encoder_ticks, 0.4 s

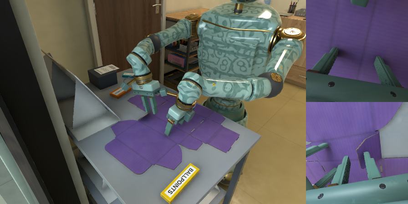R joints 96 12 -69 53 118 -106 72, 667 -65 56, 0 29 -96, 1 -96 -29, 30. L joints 89 9 -66 57 110 -107 -13, 649 41 17, 0 -26 -97, -100 0 0, 79. Torso joints 189. Base. Camera 1159 379 534, -62 -55 -55, -66 75 0
3136,2186,1258,2653,3390,838,2866,30,3065,2156,1297,2695,3296,833,1897,79,189,0,0,2048

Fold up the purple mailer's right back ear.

3087,2194,1286,2653,3363,907,2810,30,3057,2152,1295,2685,3288,840,1886,79,188,0,0,2047
